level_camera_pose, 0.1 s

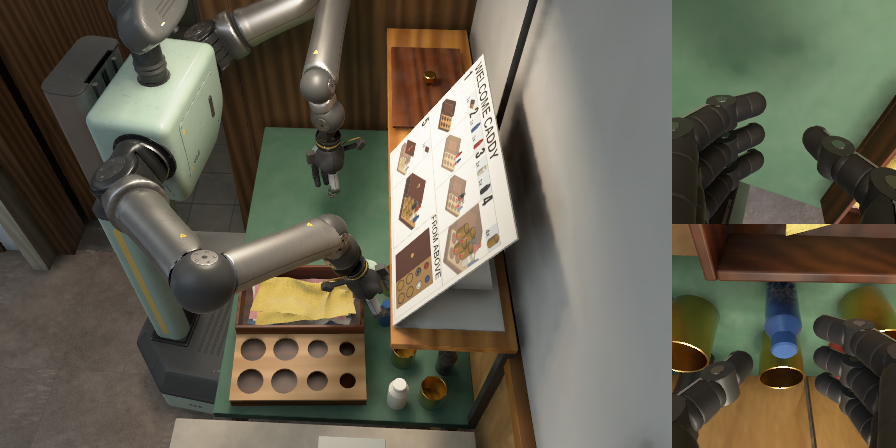R 101 1157 693, 41 91 6, -12 -1 99, 42, tips 0 -31 145, 23 28 146, 0 28 147, -23 29 147. L -20 1092 990, 0 100 0, 31 0 -95, 26, tips 0 22 145, 23 -21 147, 0 -21 147, -23 -21 146. Base. Camera 2065, 0 78 62, 100 0 0
R525789423541591506488499599042t500500500i500500500m500500500r500500500 L495773498500600500531500405026t500500500i500500500m500500500r500500500 B500500500

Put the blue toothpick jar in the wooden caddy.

R526791423541591507488498599038t500501500i500499500m500499500r500499500
